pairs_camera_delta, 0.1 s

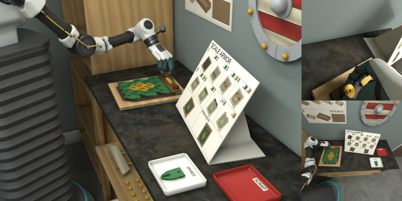R 67 -126 1828, 4 89 45, 73 28 -62, 20, tips 16 28 124, 24 63 125, 6 64 126, -10 40 61, -21 39 55. Base. Camera 748, -4 -90 -44

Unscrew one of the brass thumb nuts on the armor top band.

position x=+0 y=+0 z=+0 rotation rx=-1.1 ry=-23.6 rz=-11.9 grip=-15 thumb thumb_x=-1 thumb_y=+9 thumb_z=-2 index index_x=-1 index_y=-6 index_z=-2 middle middle_x=+0 middle_y=-6 middle_z=-2 ring ring_x=+0 ring_y=+0 ring_z=-2 little little_x=+0 little_y=+0 little_z=-2 | base forward=+0 left=+0 turn_left=+0.0
